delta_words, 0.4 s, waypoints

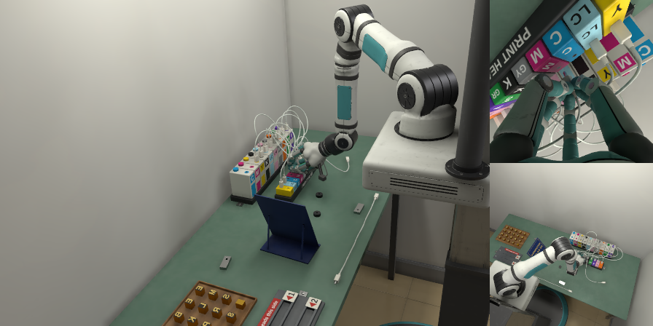R 93 875 1563, -74 56 38, -47 -83 29, 6, tips 0 -8 142, 12 -4 149, 11 6 144, -9 7 143, -11 -4 149. Base. Camera 1775, -5 48 88, 99 10 0

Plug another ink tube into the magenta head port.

R cw 1 close 6t500504498i475508483m488493492r511490491l524509482 B500500500
